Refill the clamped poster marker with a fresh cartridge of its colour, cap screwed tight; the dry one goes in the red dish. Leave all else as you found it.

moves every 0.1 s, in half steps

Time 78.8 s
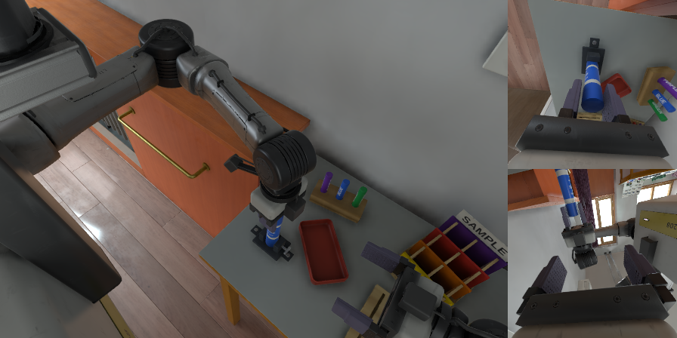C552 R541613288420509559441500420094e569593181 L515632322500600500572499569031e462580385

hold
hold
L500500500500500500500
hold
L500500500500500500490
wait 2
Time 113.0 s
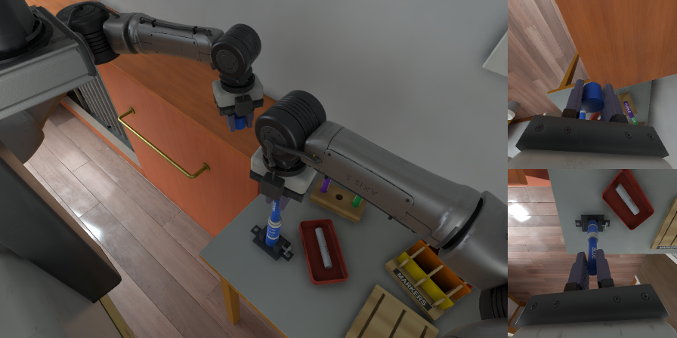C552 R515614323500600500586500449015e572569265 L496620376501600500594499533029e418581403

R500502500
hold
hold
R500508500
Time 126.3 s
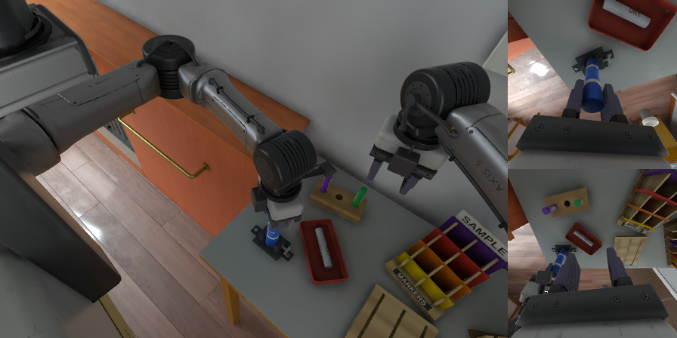C552 R563604327500600500586500449045e578566247 L515632322501600500516500401029e462587384

L500500500502610500500
L500500500502610500500
L500500500502610500500
L500500500502610500500e502486500
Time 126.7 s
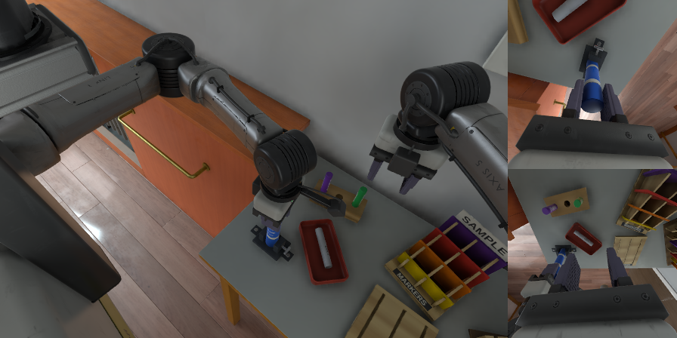C552 R563604327500600500586500449045e578566247 L515632322500600500438500422029e462587384

L500500500502610500500
L500500500502610500500
L500500500502610500500
L500500500502610498500
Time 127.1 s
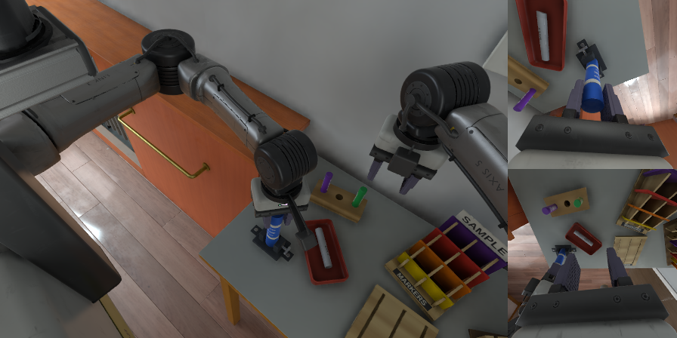C552 R563604327500600500586500449045e578566247 L515632322500600500400500493029e462585384

L500500500502610498500
L500500500502610500500e502486500
L500500500502610500500
L500500500500610500500
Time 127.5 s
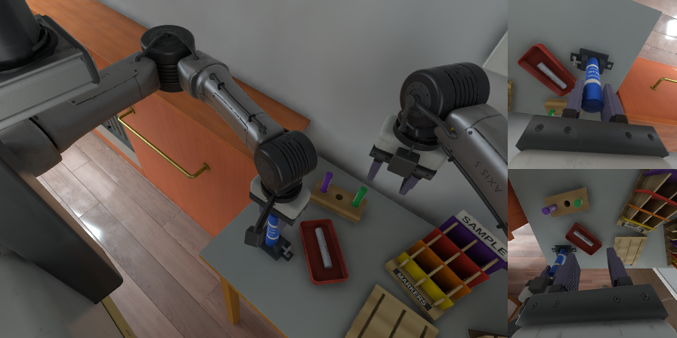C552 R563604327500600500586500449045e578567247 L515632322500600500428500569029e462583384

L500500500500610500500
L500500500502610500500e500494500
L500500500500610500500
L500500500500610500500
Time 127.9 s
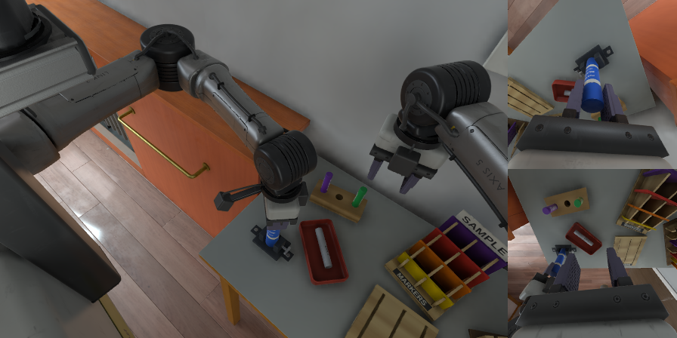C552 R563603327500600500586500449045e578566247 L515632322500600500503500600029e462583385

L500500500502608500500
L500500500502594500500e502488500
L500500500500576500510
L500500500500544500508
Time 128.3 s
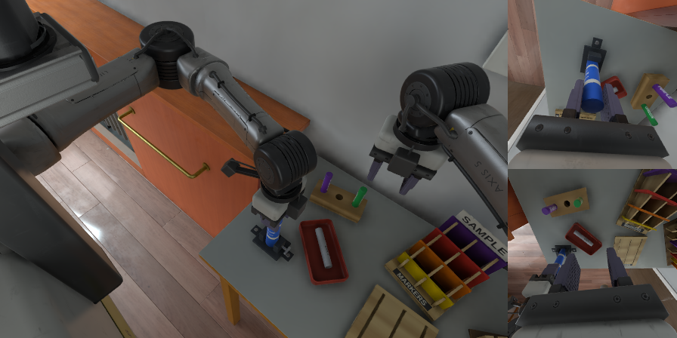C552 R563604327500600500586500449045e578567247 L515632322500600500567500574029e462581385

hold
hold
L500500500502494500500
L500500500500470500500
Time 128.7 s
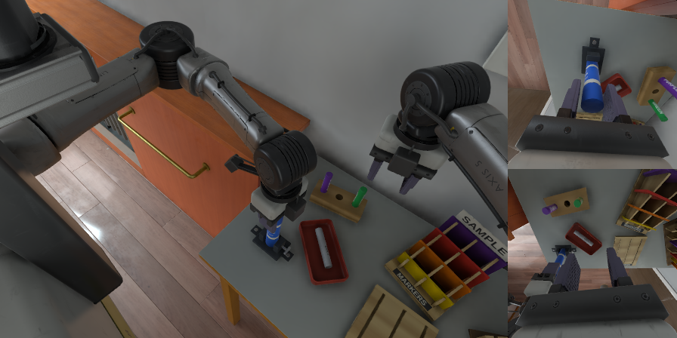C552 R563604327500600500586500449045e578567247 L515632322500600501570499571037e462581384

L500500500500442500500
L500500500500416500500
L500500500500398498500
L500500500500390498500
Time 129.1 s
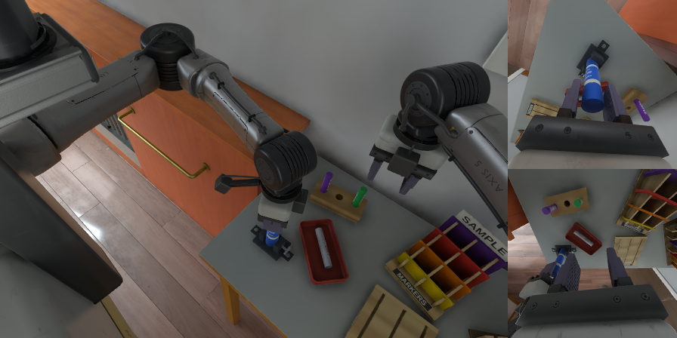C552 R563604327500600500586500449045e578567247 L515632322500600501519499598037e462582384

L500500500500390500500
L500500500498390500500e500500498
L500500500500390500500
L500502502500390500500
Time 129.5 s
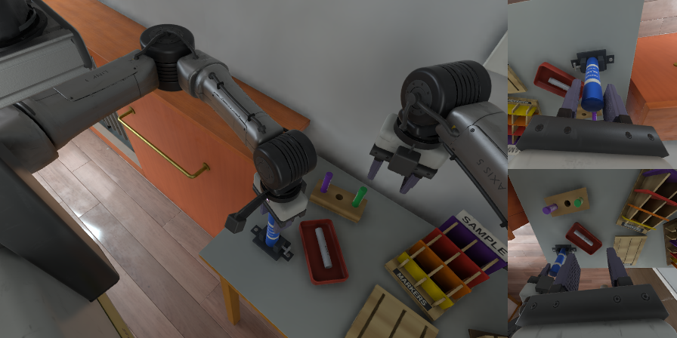C552 R563603327500600500586500449045e578565247 L515631322500600501440500580037e462583384

L500504500500390500500
L498500500500390498500e500502500
L500498500500390498500
L500498500500390500500
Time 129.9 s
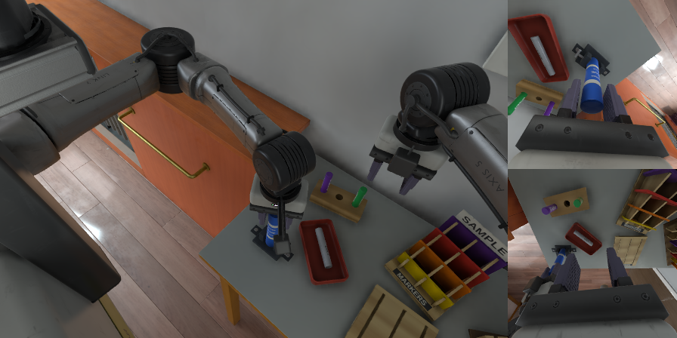C552 R563604327500600500586500449045e578566247 L515632322501600501400501510037e462584385

L500498500498390500500
L500500500498390500500
L500502500500390500500e500504500
L500502500500390500500
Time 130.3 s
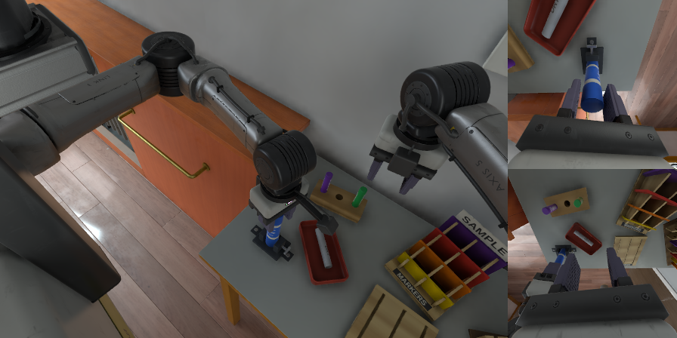C552 R563604327500600500586500449045e578566247 L515632322500600500426500433037e462586384

L500500500500390500500
L500500500500390500500
L500500500500390498500e500502500
L500500500500390498500
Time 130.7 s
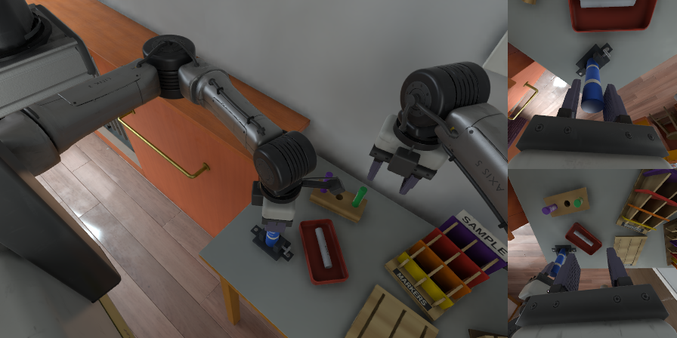C552 R563604327500600500586500449045e578566247 L515632322501600501500501400037e462587384

L500498500498390500500
L500498500498390500500
L500502500500390500500
L500502500500390500500
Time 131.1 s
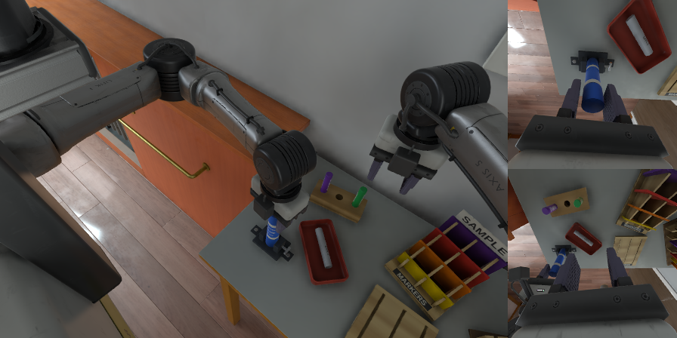C552 R563604327500600500586500449045e578566247 L515632322500600501574500433037e462590384

L500500500500390500500
L500500500500390498500e498506500
L500500500500394498500
L500500500500406500500
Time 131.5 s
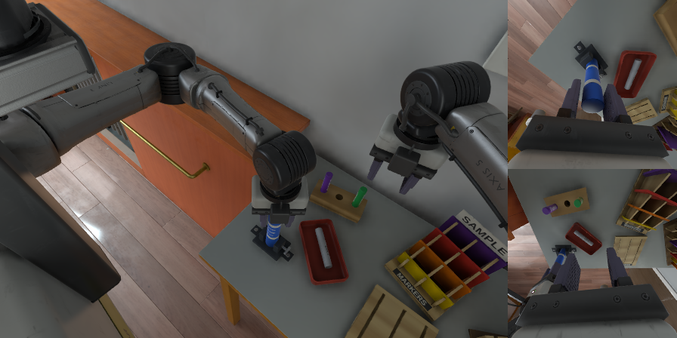C552 R563604327500600500586500449045e578566247 L515632322501600501600499509037e462591384

L500500500500426500484
L500500498500456500500
L500500500500482500500
hold
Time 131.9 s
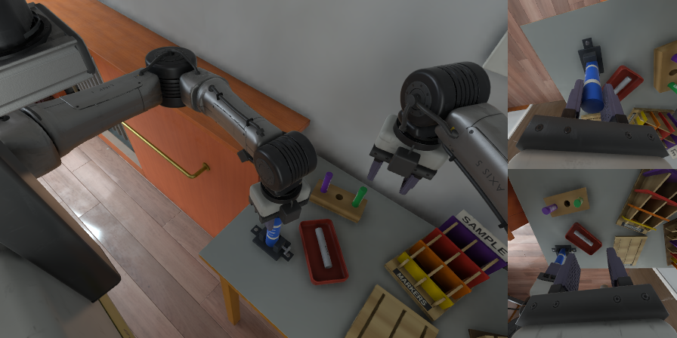C552 R563604327500600500586500449045e578566247 L515632322500600501590499544030e462593384

hold
hold
hold
L500500500500530500490e500490502
L500500500500564500500
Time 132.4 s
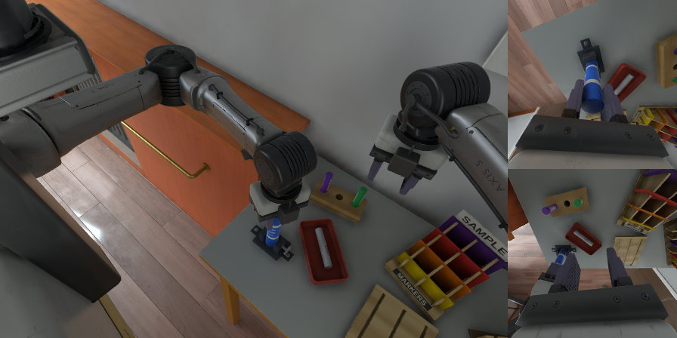C552 R563604327500600500586500449045e578566247 L515632322500600501596499530029e462592384

L500500500500588500500
L500500500500602500500
L500500500500608500500
L500500500500610502500
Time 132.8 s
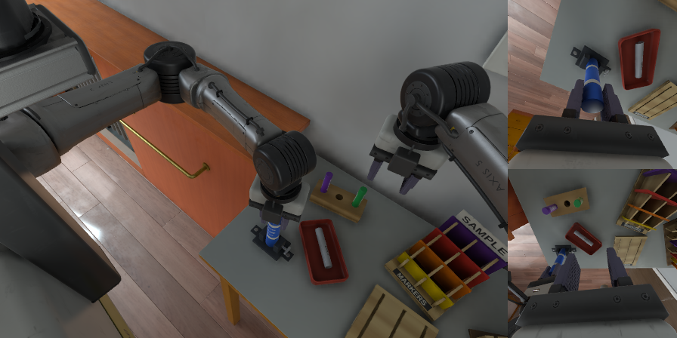C552 R563604327500600500586500449045e578566247 L515632322501600500589500455029e462591384

L500500500500610502500e500488502
L500500500500610500500
L500500500502610500500
L500500500502610500500
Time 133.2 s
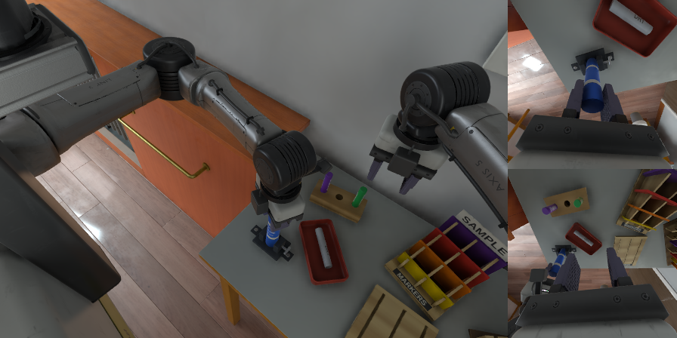C552 R563604327500600500586500449045e578566247 L515632322501600500527500404029e462589384

L500500500502610500500
L500500500502610500500e502484500
L500500500502610500500
L500500500502610500500
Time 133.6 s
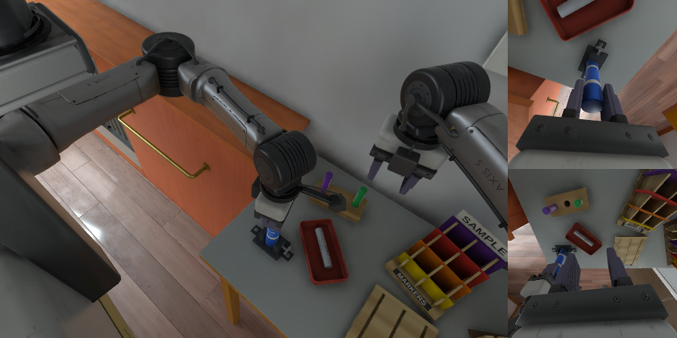C552 R563604327500600500586500449045e578566247 L515632322500600500447500415029e462586385

L500500500502610500500
L500500500502610500500
L500500500502610500500
L500500500502610498500
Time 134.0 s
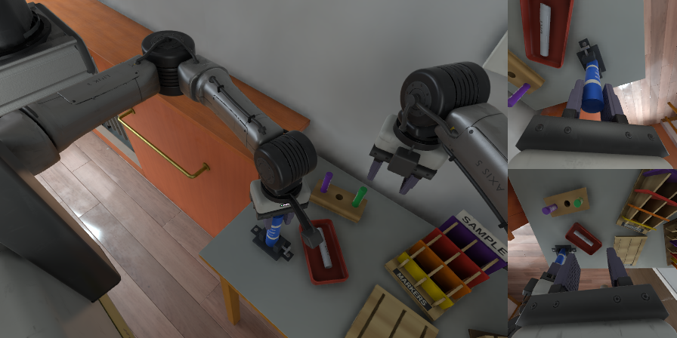C552 R563604327500600500586500449045e578566247 L515632322500600500402500482029e462586385

L500500500502610498500e502484500
L500500500502610500500
L500500500502610498500
L500500500502610498500
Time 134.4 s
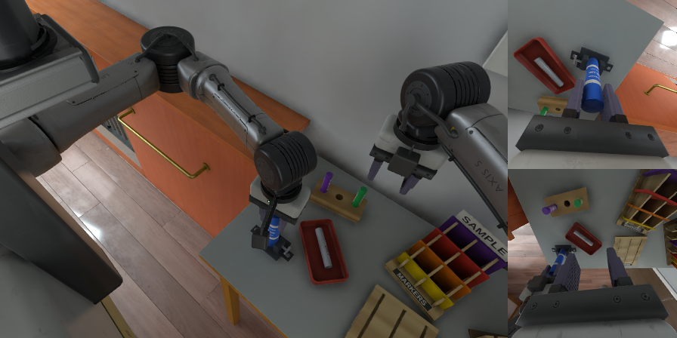C552 R563604327500600500586500449045e578567247 L515632322500600500421500561029e462584385

L500500500502610500500
L500500500500610500500
L500500500500610500500e502490498
L500500500502610500500
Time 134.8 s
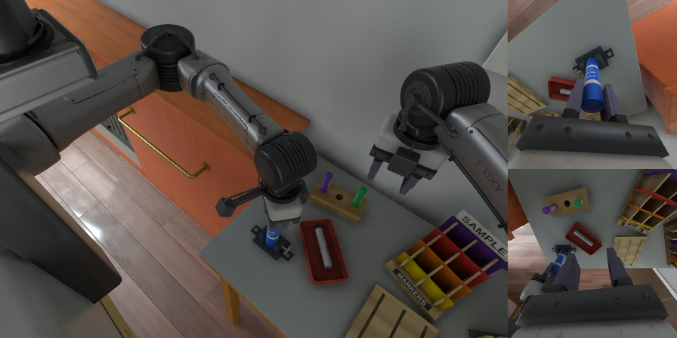C552 R563603327500600500586500449045e578567247 L515632322500600500492500600029e462583384

L500500500500610500500
L500500500500608500500
L500500500500596500500
L500500500500576500510
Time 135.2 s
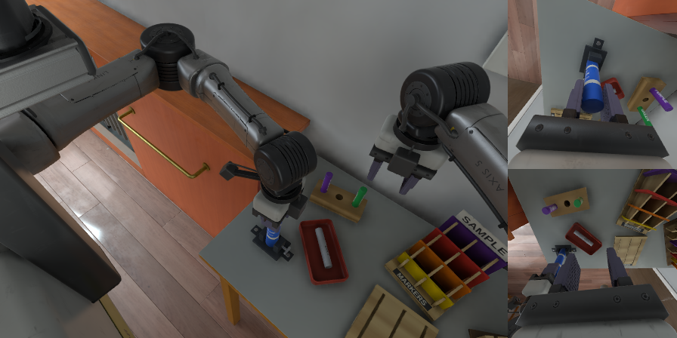C552 R563604327500600500586500449045e578566247 L515632322500600500562500578029e462582384

L500500500500544500508
hold
hold
hold
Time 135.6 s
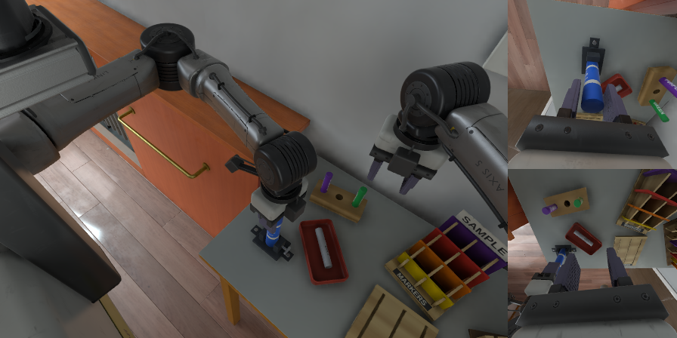C552 R563604327500600500586500449045e578566247 L515632322500600500572500570037e462582384

hold
L500500500500496500500
L500500500500476500500e500494500
L500500500500452498500
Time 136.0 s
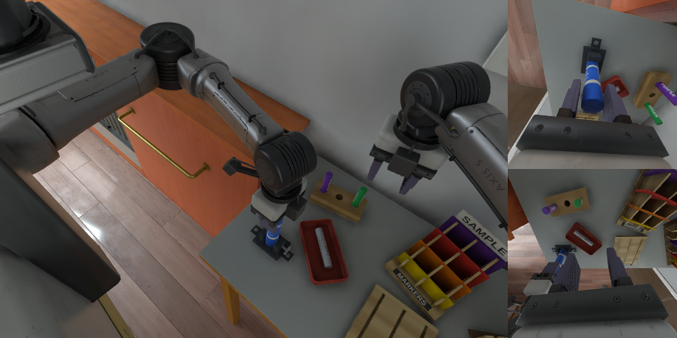C552 R563603327500600500586500449045e578566247 L515632322500600500562500578037e462582384

L500500500500424498500
L498502500500402500500
L500500500500394500500e500502500
L500498500500392500500
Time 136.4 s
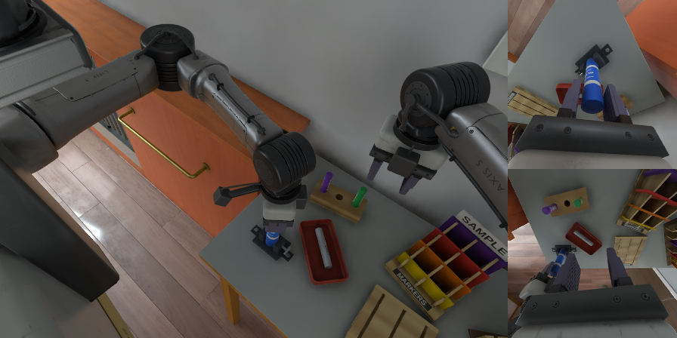C552 R563604327500600500586500449045e578566247 L515632322501600501495499600037e462583384

L500498500500390500500
L500500500500390500500e502502500
L500502500500392498500
L500500500498392498500
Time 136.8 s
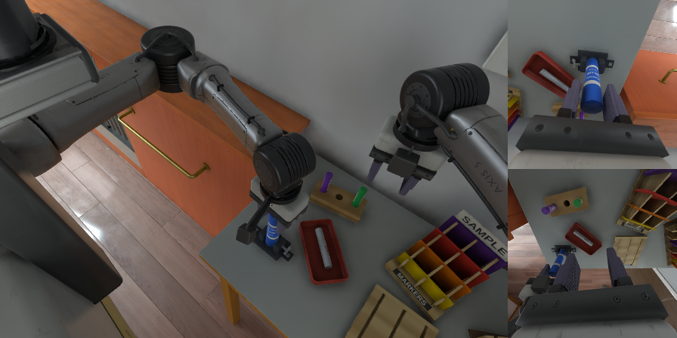C552 R563604327500600500586500449045e578567247 L515632322501600501423500564037e462583384

L500498500498390500500
L500502500500390500500
L500500500500392500500
L500500500500392500500e500498500
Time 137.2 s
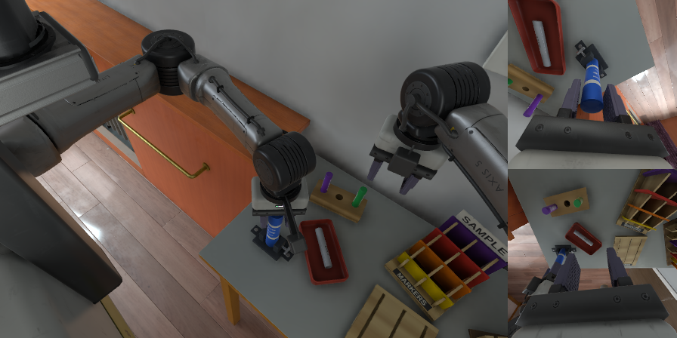C552 R563604327500600500586500449045e578567247 L515632322500600500401500486037e462585385

L500500500500390500500
L502500500500390500500
L500500500498392500500
L500500500498390498500
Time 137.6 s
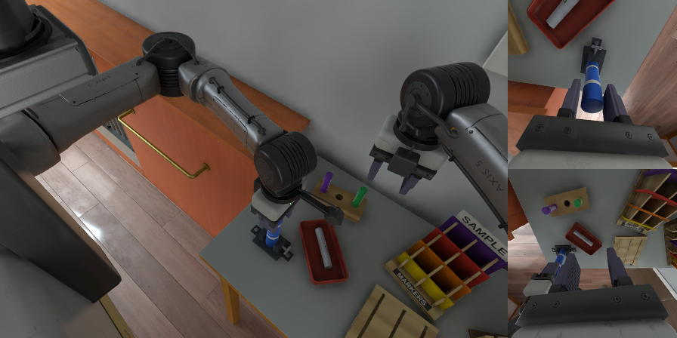C552 R563604327500600500586500449045e578566247 L515632322500600500443500418037e462586384

L500500500500390498500
L500500500500392500500
L500500500500392500500e500502500
L500500500500390500500
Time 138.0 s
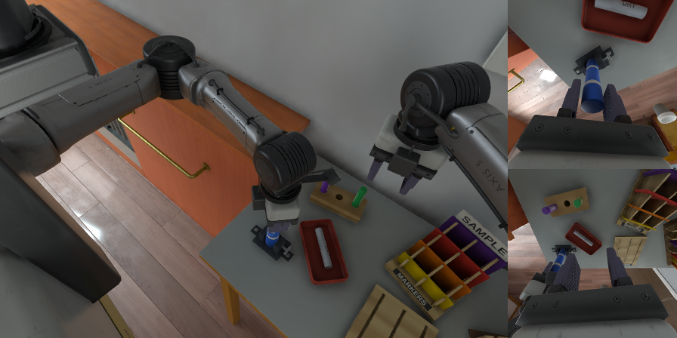C552 R563604327500600500586500449045e578566247 L515632322500600501522501402037e462588384

L500500500500390500500
L500500500498394500500
L500500500500414500500
L500500500500438500484
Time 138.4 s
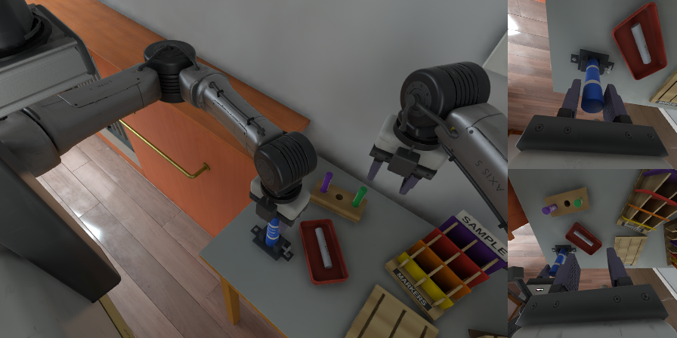C552 R563604327500600500586500449045e578566247 L515632322500600501580501440037e462590384

L500500500500464498500
L500500500500486498500
hold
hold
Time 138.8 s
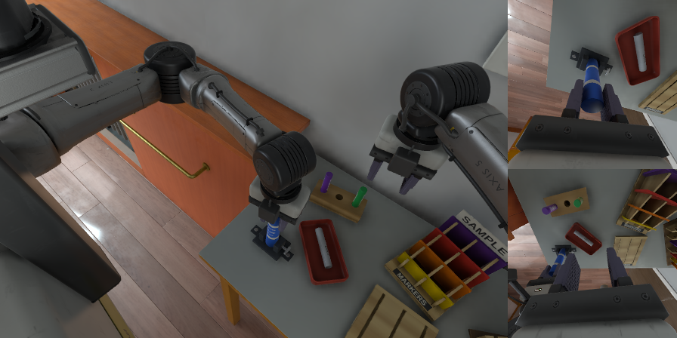C552 R563604327500600500586500449045e578566247 L515632322501600501586500449030e462591384

hold
L500500500500500500500
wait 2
L500500500500522500500e500488502
L500500500500548500500
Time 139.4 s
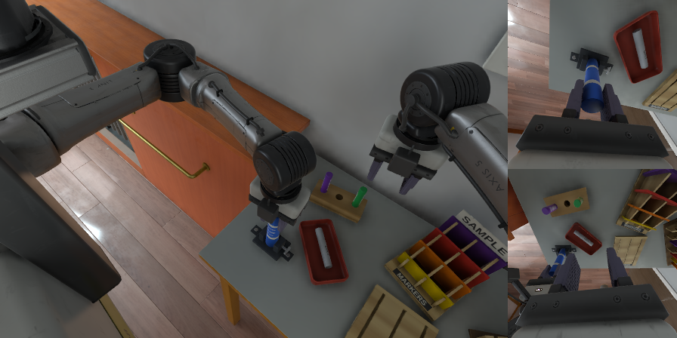C552 R563604327500600500586500449045e578566247 L515632322501600500580500440029e462590384

L500500500500574502500
L500500500500594502500
L500500500500602500500
L500500500502604502500
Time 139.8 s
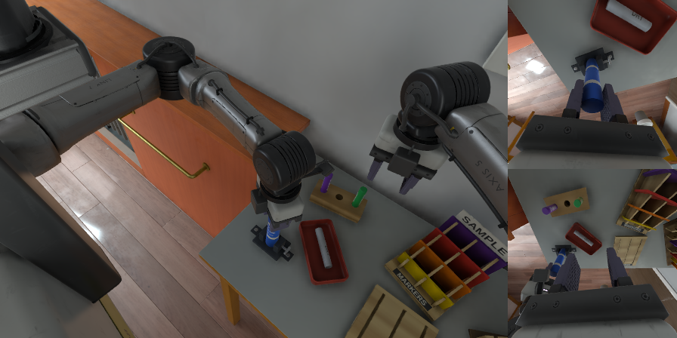C552 R563604327500600500586500449045e578566247 L515632322501600500522500402029e462588384

L500500500502606502500
L500500500502606500500
L500500500502604500500e502484500
L500500500502604500500
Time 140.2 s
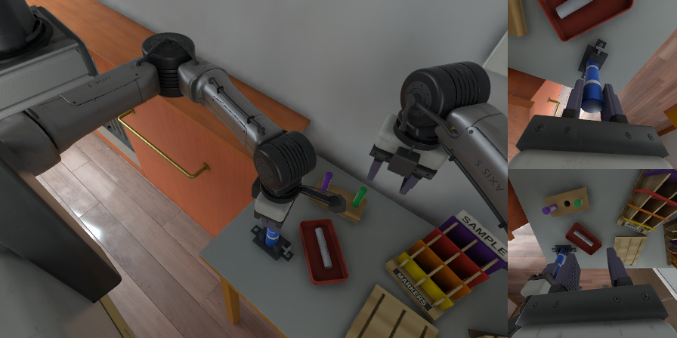C552 R563604327500600500586500449045e578566247 L515632322500600499446500416029e462587385

L500500500502606500500
L500500500502606500500
L500500500502606500500
L500500500502604500500
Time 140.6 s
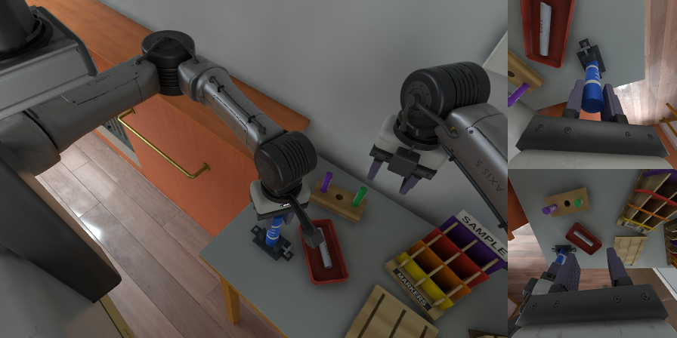C552 R563604327500600500586500449045e578566247 L515632322500600499402500480029e462586385

L500500500502604498500
L500500500502606498500e500488500
L500500500502606498500
L500500500502602498500
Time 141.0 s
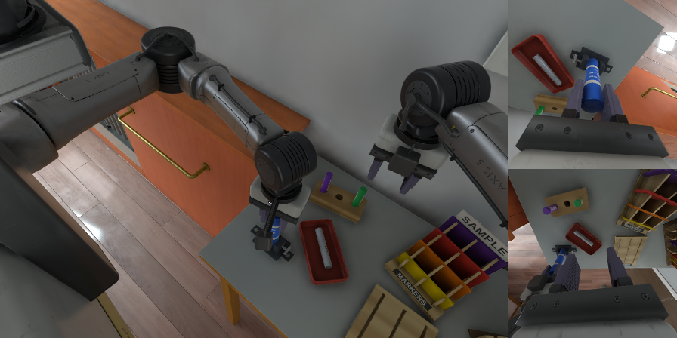C552 R563604327500600500586500449045e578565247 L515632322500600500417500556029e462584384

L500500500502584498500
L500500500500560498500
L500500500500534500500
hold
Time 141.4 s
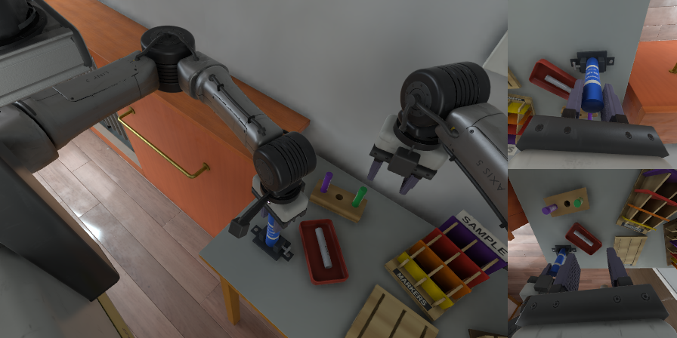C552 R563604327500600500586500449045e578566247 L515632322500600500442500582030e462583384

L500500500500504500500
hold
L500500500500502500513
hold
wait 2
